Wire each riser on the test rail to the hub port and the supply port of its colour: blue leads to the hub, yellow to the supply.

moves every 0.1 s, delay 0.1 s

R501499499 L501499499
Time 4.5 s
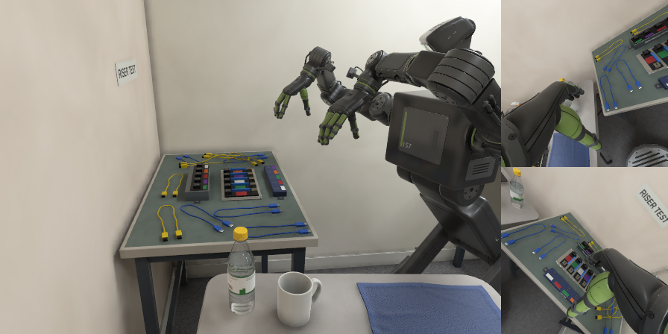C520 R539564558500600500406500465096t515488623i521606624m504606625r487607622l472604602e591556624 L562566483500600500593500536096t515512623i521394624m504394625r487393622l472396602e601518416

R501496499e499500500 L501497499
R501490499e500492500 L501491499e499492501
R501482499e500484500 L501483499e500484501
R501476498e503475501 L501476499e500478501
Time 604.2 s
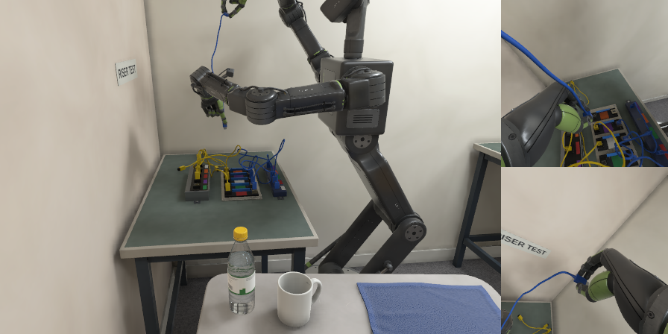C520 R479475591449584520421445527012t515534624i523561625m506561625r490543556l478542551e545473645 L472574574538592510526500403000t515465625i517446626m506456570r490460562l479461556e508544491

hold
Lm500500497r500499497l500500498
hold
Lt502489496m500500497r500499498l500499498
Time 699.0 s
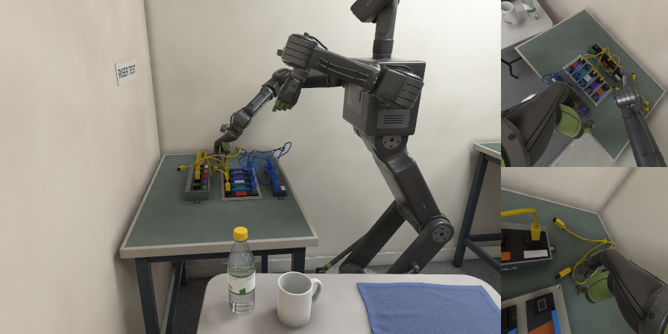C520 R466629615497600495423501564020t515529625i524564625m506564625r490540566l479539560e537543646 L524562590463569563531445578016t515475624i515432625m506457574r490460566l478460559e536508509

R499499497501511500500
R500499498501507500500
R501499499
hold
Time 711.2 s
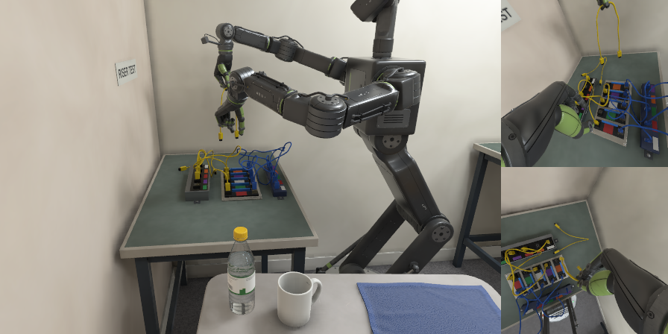C520 R475547613536583457447556563000t515540625i524549625m506552625r490543556l478542551e541510646 L486574534519596519571500430016t515475624i515432625m506457574r490460566l478460559e545544454

R502499491500498500500 B504500492
R501499489500497500500 B505500489
R500499487500497500500 B505500487
R501499485500497500500 B506500486
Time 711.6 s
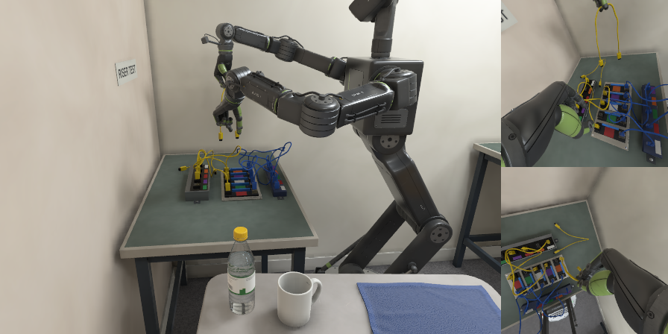C520 R474547613537583458446556563000t515540625i524549625m506552625r490543556l478542551e540510646 L483574538519596518569500428016t515475624i515432625m506457574r490460566l478460559e540544457

R503498483500497501500 B507500484
R503498481500497501500 B508500482
R502499480500496500500e494497487 B508500480
R501500479500495500500e494497486 B509500479
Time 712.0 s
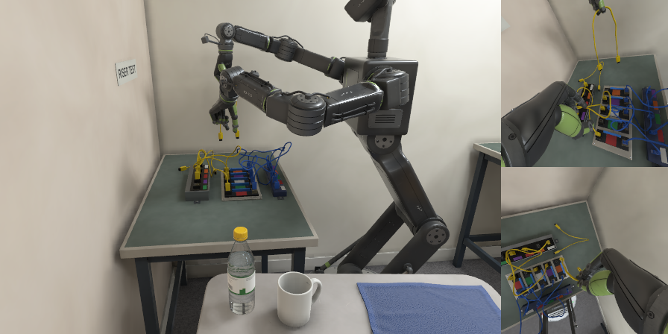C520 R475547612536583458446556563000t515540625i524549625m506552625r490543556l478542551e540510647 L480574545520596517565500424016t515475624i515432625m506457574r490460566l478460559e532544461

R501499478500495500500e494498486 B509500478
R502498477499496500500 B510500477
R503498476499496500500 B510500476
R502499476500495500500 B510500476
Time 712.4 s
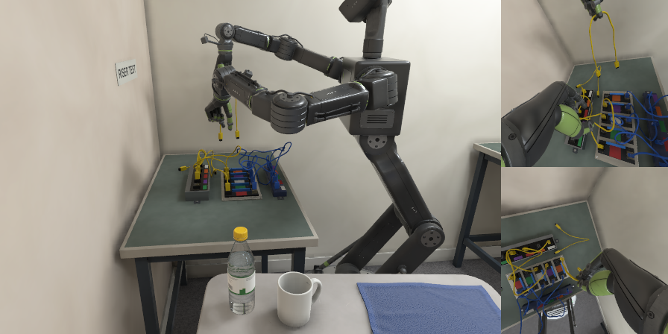C520 R474547612536583457446556563000t515540625i524549625m506552625r490543556l478542551e540509647 L475574554521596516560500420016t515475624i515432625m506457574r490460566l478460559e522544467

R502499476500495500500 B510500476
R503499477500495500500 B510500477
R503499477500495500500 B510500477
R502499477500496500500 B509500478
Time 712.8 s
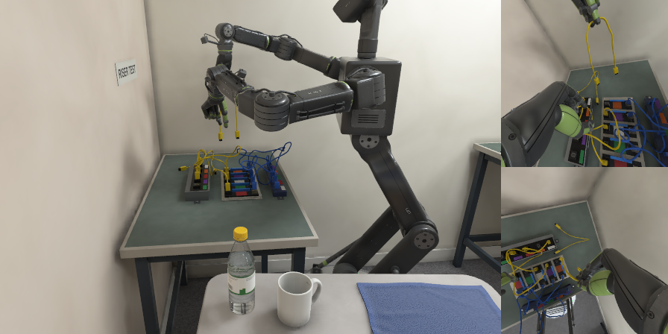C520 R474547612537583458446556563000t515540625i524549625m506552625r490543556l478542551e540509647 L471574564522596514554500416016t515475624i515432625m506457574r490460566l478460559e512544474

R502499479500496500500 B509500479
R502499480500496500500 B508500480
R502499482500496500500 B508500481
R502499484500497500500e497497490 B507500483
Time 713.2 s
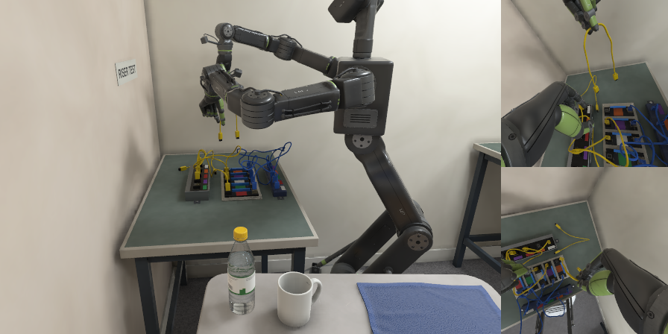C520 R474547612537583458446556563000t515540625i524549625m506552625r490543556l478542551e540509648 L468574573523596513549500413016t515475624i515432625m506457574r490460566l478460559e503544481

R502499486499497500500 B507500485
R502498487 B506500487
R502499489500498501500 B505500489
R502499492500498501500 B503500492
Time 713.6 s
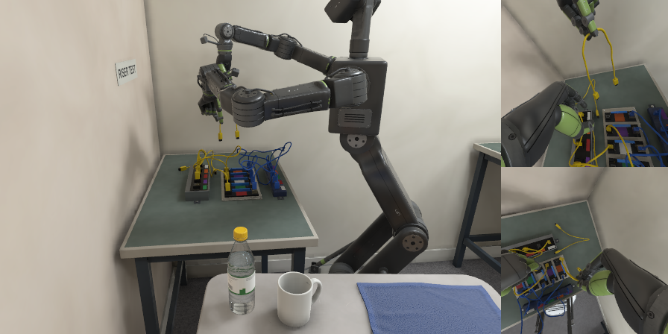C520 R474547612536583457446556563000t515540625i524549625m506552625r490543556l478542551e540508648 L466574579524596512545500411016t515475624i515432625m506457574r490460566l478460559e498544485

R502498494 B502500494
R502498496500499500500
hold
hold
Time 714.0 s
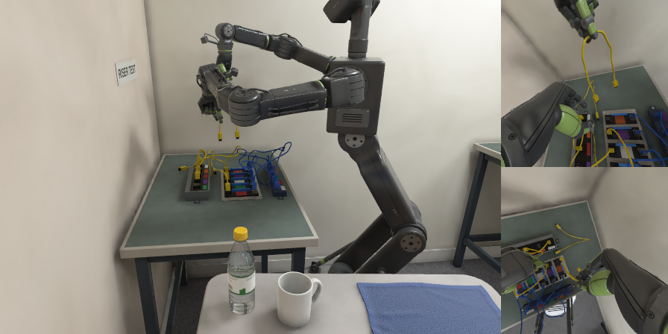C520 R474547612536583457446556563000t515540625i524549625m506552625r490543556l478542551e540508648 L466574581524596511545500410016t515475624i515432625m506457574r490460566l478460559e496544486

hold
hold
L501502502500497500500
L502506504500493500500
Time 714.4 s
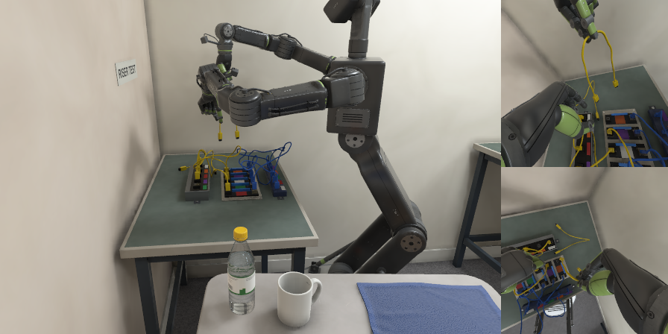C520 R474547612536583457446556563000t515540625i524549625m506552625r490543556l478542551e540508648 L466574581523596512546500411016t515475624i515432625m506457574r490460566l478460559e497544486

L503512506500487500500
L502517508500483501500
L502521510500480501500
L502522511500478500500
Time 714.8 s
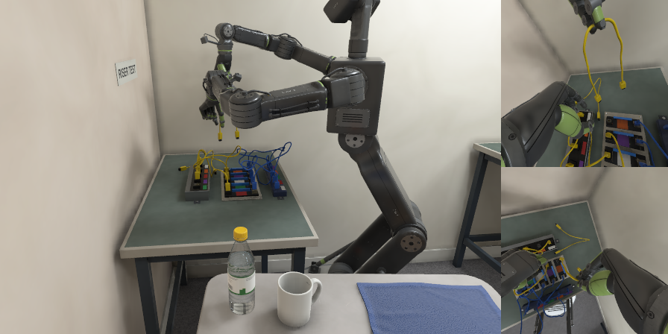C520 R474547612536583457446556563000t515540625i524549625m506552625r490543556l478542551e540508648 L466581584519597517565500424016t515475624i515432625m506457574r490460566l478460559e497546486

L503521511500478500500
L503518510500480500500
L502514507500486500500
L501508504501491501500
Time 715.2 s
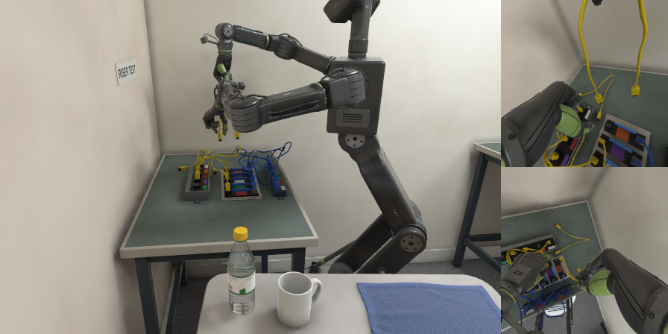C520 R474547612536583457446556563000t515540625i524549625m506552625r490543556l478542551e540508648 L467589588514597522584500445016t515475624i515432625m506457574r490460566l478460559e497550489

L502504502500495501500
L502501500
hold
hold
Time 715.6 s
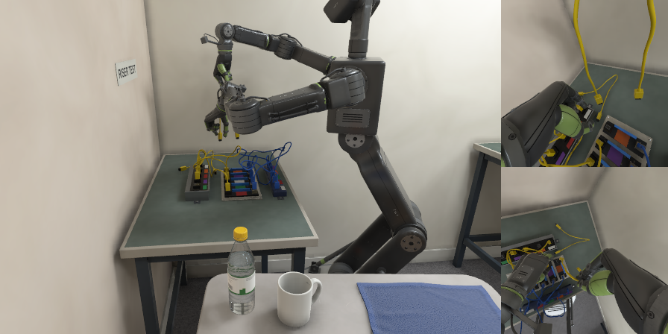C520 R474547612536583457446556563000t515540625i524549625m506552625r490543556l478542551e540508648 L467591589512597522586501449016t515475624i515432625m506457574r490460566l478460559e497551490

hold
hold
hold
L501499501
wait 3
L494500510499500499500
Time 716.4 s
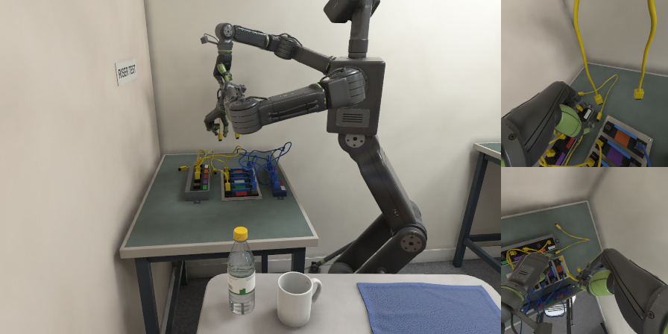C520 R474547612536583457446556563000t515540625i524549625m506552625r490543556l478542551e540508648 L467591589512597522586501449016t515475624i515432625m506457574r490460566l478460559e497551490

L488501519499501499500
L493503524499502499500
L502504523499502500500e497499523
L507503517
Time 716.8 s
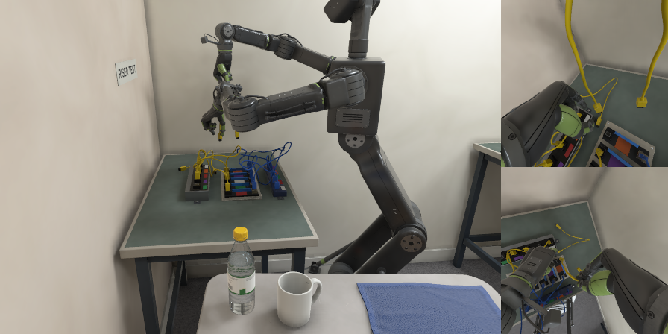C520 R474547612536583457446556563000t515540625i524549625m506552625r490543556l478542551e540508648 L463592597515597520585498447016t515475624i515432625m506457574r490460566l478460559e495551500

L507500511
L505500505500500500500
hold
hold
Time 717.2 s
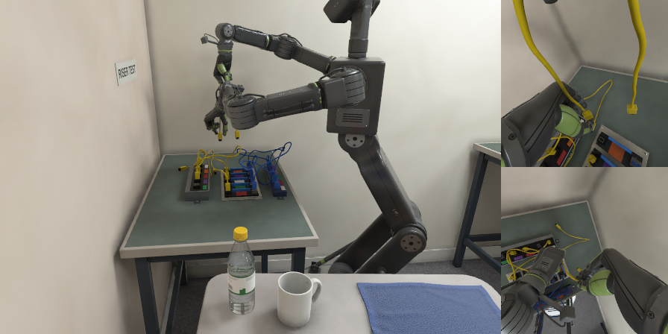C520 R474547612536583457446556563000t515540625i524549625m506552625r490543556l478542551e540508648 L465593601514597520585498447016t515475624i515432625m506457574r490460566l478460559e495551503

Lt500496500i500503500
hold
L502498500t500496500i500503500
Lt500496500i500503500
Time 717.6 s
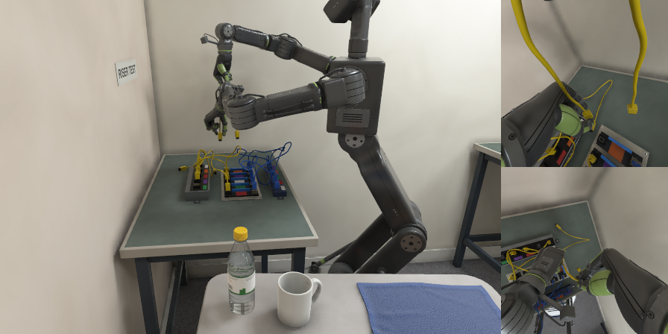C520 R474547612536583457446556563000t515540625i524549625m506552625r490543556l478542551e540508648 L465593601515597520585498447011t515471624i515435625m506457574r490460566l478460559e495551503

Li500503500
Lt500497500i500504500
Lt500497500i500504500
Lt500497500i501504500
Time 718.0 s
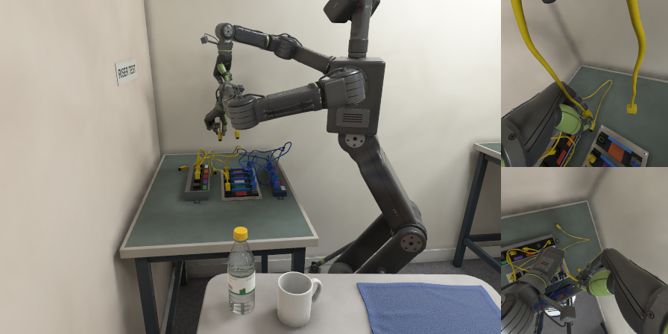C520 R474547612536583457446556563000t515540625i524549625m506552625r490543556l478542551e540508648 L465593601514597520585498447005t515467624i515439625m506457574r490460566l478460559e495551503

Lt500497500i501504500
Lt500496500i501504500
Lt500499500i500501500
Lt500495498i500505498m500500499r500499499l501500499
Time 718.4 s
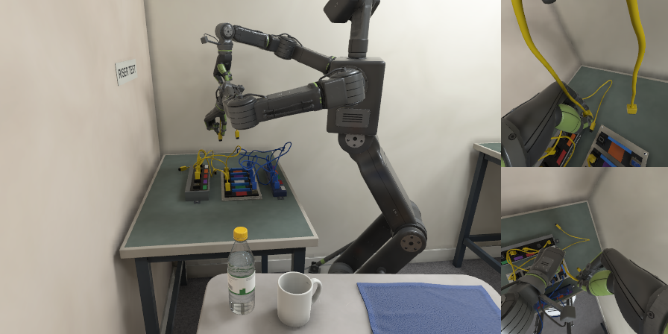C520 R474547612536583457446556563000t515540625i524549625m506552625r490543556l478542551e540508648 L465593601514597520585498447002t515466625i516441626m506457574r490460566l478460559e495551503

Lt501491497i501509497m500500497r500500497l501500497
Lt501490496i502510496
Lt501489497i502510497m500500497r500500497l500500497
Lm500500497r500500497
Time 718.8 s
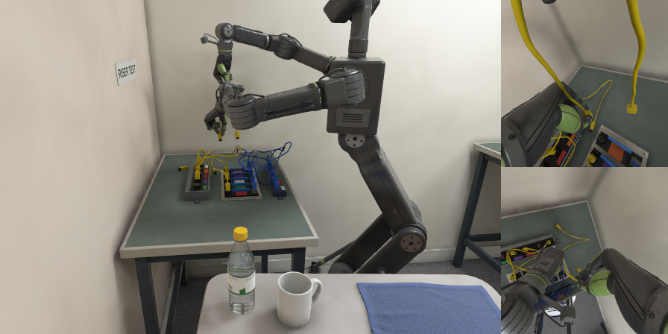C520 R474547612536583457446556563000t515540625i524549625m506552625r490543556l478542551e540508648 L465593601514597520585498447000t515464624i517442625m506457571r490460563l479460556e495551503

Lm500500497r500500497l500500498
Lt501490497m500500497r500500497l501499498
hold
Li501511496m500500497r500499497l500499498
R502500500 L501500499500501500500
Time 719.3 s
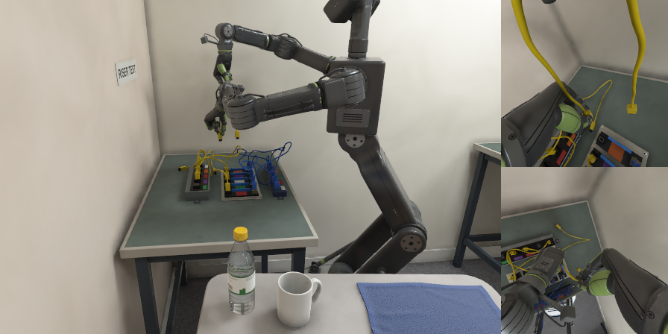C520 R474547612536583457446556563000t515540625i524549625m506552625r490543556l478542551e540508648 L465593601514597520585498447000t515464624i516442625m507456567r490460560l479459554e495551503

R503501501 L500500499500502500500m500500497l500500498
R504504503501500500500 L500501499500504500500m500499498r499499498l500499498
R505506505 L500502499501507500500
R507510507502501499500 L501504499501509500500
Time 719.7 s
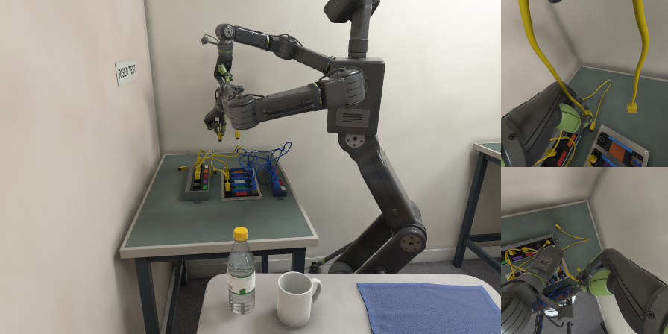C520 R475548613536583458446556563000t515540625i524549625m506552625r490543556l478542551e541508650 L465594601516597519582498443000t515464624i516442625m507456564r490459557l478458551e495551502

R509514510503502499500 L501506498501510500500m500499499r500498499
R511519512504502499500 L501507498501512500500
R513523515504501498500 L501508497501513500500
R513527516504502498500 L502509497501514500500
